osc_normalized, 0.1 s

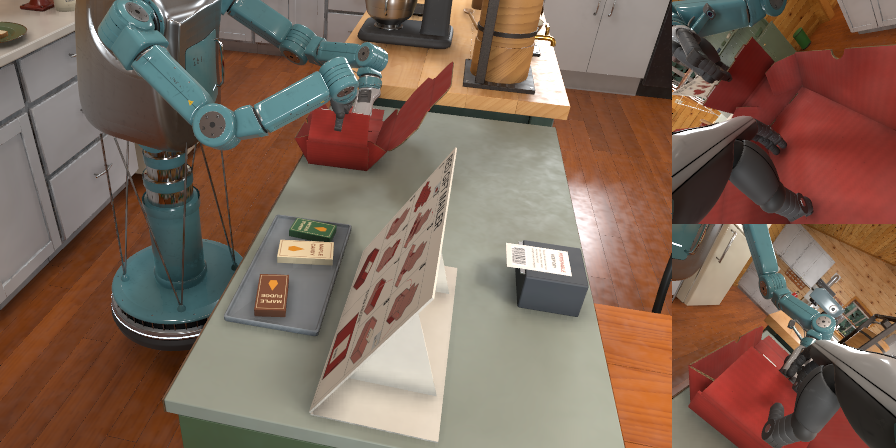R 541 -100 122, 0 24 -97, -2 97 24, 27, tips 16 18 106, 16 77 108, 7 43 74. L 578 21 17, 11 -1 -99, 1 100 -1, 76, tips 15 -1 124, 21 -92 126, 4 -92 125. Base. Camera 795 -1455 739, -15 82 -56, 98 21 4

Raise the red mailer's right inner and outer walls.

[0.003, -0.110, 0.044, 0.000, 0.000, 0.000, 0.42, 0.000, 0.000, 0.000, 0.000, 0.000, 0.000, 0.000, 0.000, 0.000, 0.000, 0.000, 0.000, 0.000, 0.000, 0.000, -0.27, 0.000, 0.000, 0.000, 0.000, 0.000, 0.000, 0.000, 0.000, 0.000, 0.000, 0.000, 0.000]
